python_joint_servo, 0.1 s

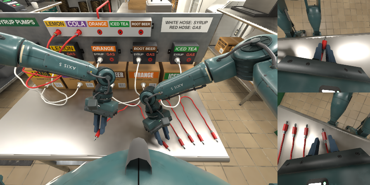R joints 95 12 -127 99 -64 79 39, 305 -107 34, -45 -32 -83, -57 82 -1, 30. L joints 108 26 -128 106 -54 80 44, 312 151 108, -53 16 -83, 30 96 0, 14. Torso joints 352. Base. Head 0 46. Camera 110 0 521, 70 0 -72, 0 -100 0
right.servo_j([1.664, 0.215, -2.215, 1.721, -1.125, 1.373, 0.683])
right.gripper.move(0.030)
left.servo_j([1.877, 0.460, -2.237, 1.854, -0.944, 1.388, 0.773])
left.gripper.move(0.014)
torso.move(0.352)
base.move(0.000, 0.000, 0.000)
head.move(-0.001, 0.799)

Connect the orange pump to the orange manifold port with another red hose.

right.servo_j([1.638, 0.208, -2.231, 1.716, -1.154, 1.348, 0.684])
left.gripper.move(0.000)
head.move(-0.003, 0.798)
